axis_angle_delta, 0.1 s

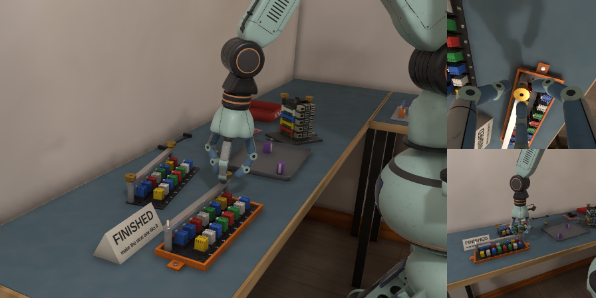R 359 254 75, 7 4 -100, -96 27 -5, 37, tips 0 -26 146, 23 13 146, -23 13 147. Base. Camera -42 1105 465, 41 -85 -34, -89 -45 5

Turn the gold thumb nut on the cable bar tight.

position: 0.0 0.0 0.1; rotation: -0.10 0.06 0.99 4.8; gripper: 3.7; thumb: 0.0 0.0 0.0; index: 0.0 0.0 0.0; middle: 0.0 0.0 0.0
